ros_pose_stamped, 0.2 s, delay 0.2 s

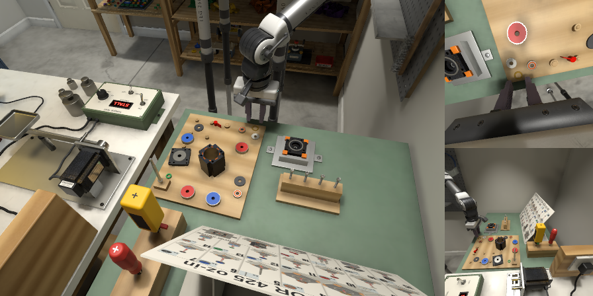R 555 153 59, -1 1 -100, -1 -100 -1, 26. Base. Camera 1103 255 612, -58 -23 -78, -29 96 -7
pose: {position: {x: 0.5552, y: 0.1525, z: 0.0592}, orientation: {x: -1.000, y: 0.005, z: 0.003, w: 0.005}}
gripper: {position: 0.0263}
base: {forward: 0.0000, left: 0.0000, turn_left: 0.000}

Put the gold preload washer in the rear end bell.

pose: {position: {x: 0.5552, y: 0.1526, z: 0.0562}, orientation: {x: -1.000, y: 0.006, z: 0.003, w: 0.004}}
base: {forward: 0.0000, left: 0.0001, turn_left: 0.000}
